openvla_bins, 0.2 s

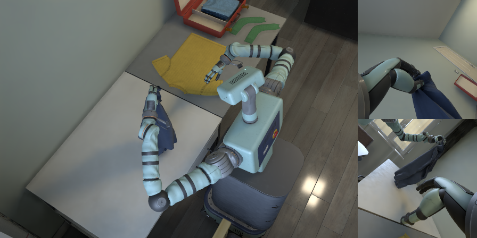R 183 -214 2032, -34 73 59, -69 24 -69, 71, tips 13 -2 105, 18 81 105, 3 81 105. L -106 -124 1627, 5 -56 83, 4 83 55, 1, tips 14 -37 102, 19 -51 106, 4 -50 105. Base. Camera 1955, -6 -51 -86

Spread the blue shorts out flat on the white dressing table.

128 128 128 128 128 128 225 128 128 128 128 128 128 128 128 128 128 128 128 128 128 128 0 128 128 128 128 128 128 128 128 128 128 128 128
